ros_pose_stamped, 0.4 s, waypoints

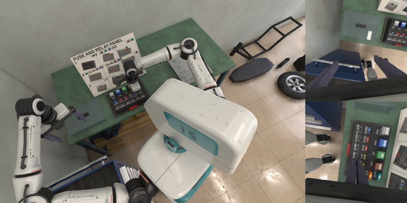R 479 -89 936, 2 9 -100, 95 -32 -1, 4. L 468 283 1116, 0 0 -100, 0 -100 0, 128. Base. Camera 25 133 1822, 34 -27 -90, -71 -70 -5
right_pose: {position: {x: 0.4788, y: -0.0892, z: 0.9365}, orientation: {x: -0.811, y: -0.584, z: -0.036, w: 0.030}}
right_gripper: {position: 0.0042}
left_pose: {position: {x: 0.4678, y: 0.2828, z: 1.1165}, orientation: {x: -1.000, y: 0.000, z: 0.000, w: 0.000}}
left_gripper: {position: 0.1280}
base: {forward: 0.0000, left: 0.0000, turn_left: 0.000}

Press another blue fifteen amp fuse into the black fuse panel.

right_pose: {position: {x: 0.5083, y: 0.0012, z: 0.9319}, orientation: {x: -0.810, y: -0.584, z: -0.041, w: 0.029}}
right_gripper: {position: 0.0002}
left_pose: {position: {x: 0.4680, y: 0.2828, z: 1.1162}, orientation: {x: -1.000, y: 0.000, z: 0.000, w: 0.000}}
base: {forward: 0.0000, left: 0.0001, turn_left: 0.000}
